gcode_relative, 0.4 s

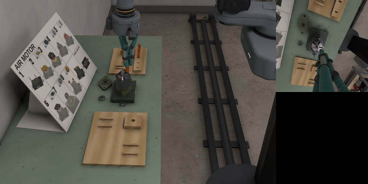R 572 -23 138, 0 0 -100, -50 -87 0, 5. Base. Camera 457 1156 874, 5 -80 -60, -100 -5 -2

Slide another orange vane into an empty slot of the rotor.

G91 G1 X0.1 Y0.6 Z-10.5 A0.0 B0.0 C0.0 S0.0
